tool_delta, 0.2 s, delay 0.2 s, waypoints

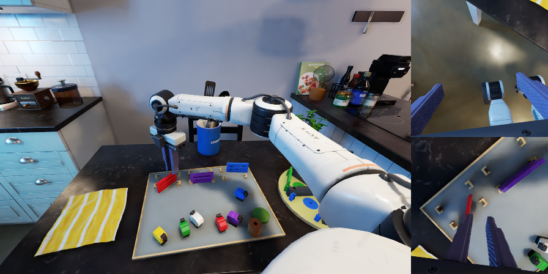R -125 423 476, 0 100 0, 78 0 -63, 23. L -362 326 22, 0 100 0, 74 0 67, 128. Base. Head -42 31. Camera 526, 0 51 86, 100 0 0

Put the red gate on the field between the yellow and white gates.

R488479516501500500500 L499500500500500500500 B500500500
